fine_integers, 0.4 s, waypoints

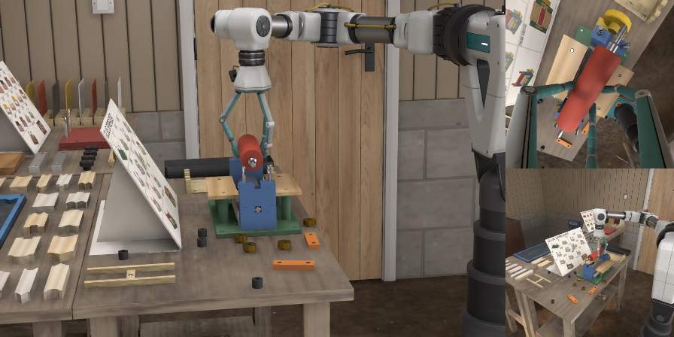R 501 -260 159, 0 -1 -100, -100 8 0, 48, tips 0 -38 199, 20 18 197, -19 18 197. Base. Camera 754 1628 588, -13 -96 -24, -99 14 -2
50083,-25956,15867,21274,-23045,72,4829,0,-3758,19875,2021,1827,19737,-1943,1846,19743,0,0,0

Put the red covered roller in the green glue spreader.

49994,-25932,13792,21875,-22617,64,3352,0,-1217,19305,333,145,19094,-294,182,19108,6,-14,-2
